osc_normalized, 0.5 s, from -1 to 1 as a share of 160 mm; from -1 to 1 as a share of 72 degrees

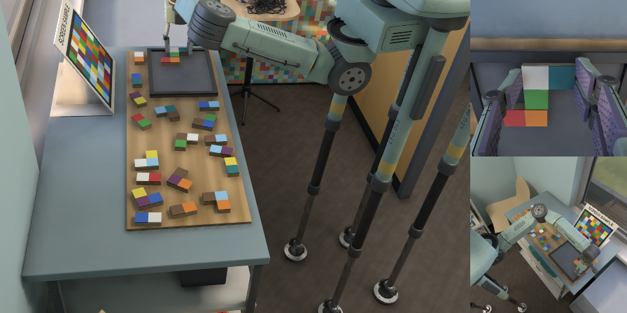R 531 -447 44, 0 1 -100, -98 20 0, 55. Base. Camera 943 936 879, -32 -68 -66, -93 35 9

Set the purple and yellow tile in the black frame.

[0.000, -0.001, 0.062, 0.000, 0.000, 0.000, -0.17, 0.000, 0.000, 0.000]
